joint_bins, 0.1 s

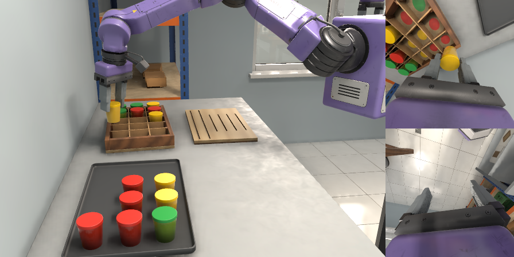R joints 169 -20 -41 109 50 -91 -19, 383 -398 301, 0 0 -100, 0 100 0, 94. L joints 130 20 -62 75 66 -73 -34, 422 684 140, 15 7 -99, -39 92 1, 44. Torso joints 675. Base. Camera -525 1014 425, 79 -50 -35, -53 -85 -1

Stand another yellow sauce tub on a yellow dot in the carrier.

128 128 128 128 128 128 128 255 122 125 132 119 129 125 140 113 128 128 128 128
